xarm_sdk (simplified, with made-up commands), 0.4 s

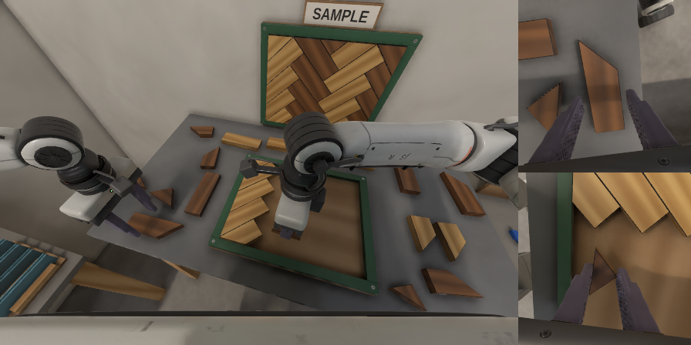R 319 -68 80, 0 -1 -100, 95 -32 0, 33. L 345 296 56, 0 -1 -100, -97 24 0, 59. Base. Head 0 52. Camera 145 0 499, 62 0 -78, 0 -100 0
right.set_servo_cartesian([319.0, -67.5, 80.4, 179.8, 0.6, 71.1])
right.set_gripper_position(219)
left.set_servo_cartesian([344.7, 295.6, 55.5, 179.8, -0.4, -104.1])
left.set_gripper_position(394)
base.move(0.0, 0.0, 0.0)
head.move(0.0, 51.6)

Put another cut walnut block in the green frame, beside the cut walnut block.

right.set_servo_cartesian([299.0, -11.4, 69.9, 180.0, 0.2, 74.9])
right.set_gripper_position(7)
left.set_servo_cartesian([344.7, 296.5, 55.5, 179.9, -0.1, -104.0])
base.move(0.0, -0.1, 0.0)
head.move(-0.1, 51.5)
